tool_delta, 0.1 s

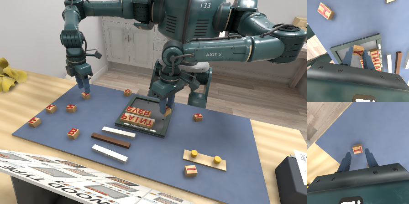R -282 406 603, -1 100 1, 76 1 -65, 42. L 66 388 464, 1 100 0, -73 0 -69, 29. Base. Camera 1248, 3 61 79, 100 -5 0

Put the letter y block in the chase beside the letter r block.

R500500500 L476517505500500460494 B500500500
